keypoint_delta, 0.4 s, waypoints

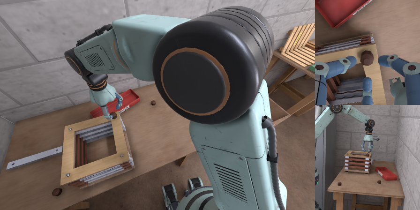R -203 459 320, -1 100 0, 93 1 -37, 44, tips 0 -30 146, 26 15 147, -25 14 147. Base. Head -13 53. Camera 681, 0 80 61, 100 0 0

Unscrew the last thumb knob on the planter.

R499535502499500500499500499t500500500i500500500m499501500 B500500500
